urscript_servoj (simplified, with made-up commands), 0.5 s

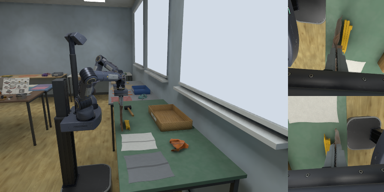R joints 57 28 87 113 -47 84 -46, 365 -221 262, 0 -5 -100, -100 -3 0, 2. L joints -4 22 36 109 -23 60 -38, 359 18 266, 0 -20 -98, 100 2 0, 2. Torso joints 595. Base. Camera 312 -1622 688, 17 95 -25, 99 -17 0
right: servoj([0.9997, 0.4875, 1.5121, 1.9784, -0.8286, 1.4601, -0.8018])
right: rq_move(251)
left: servoj([-0.0677, 0.3834, 0.6314, 1.9013, -0.3946, 1.0534, -0.6559])
left: rq_move(250)
set_torso([0.595])
set_base([0.000, 0.000, 0.0000])

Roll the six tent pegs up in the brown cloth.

right: servoj([0.9966, 0.4973, 1.4945, 1.9981, -0.8451, 1.4368, -0.7919])
right: rq_move(255)
left: servoj([-0.0671, 0.3959, 0.6228, 1.9192, -0.4080, 1.0244, -0.6500])
left: rq_move(255)
set_base([0.000, 0.000, -0.0002])
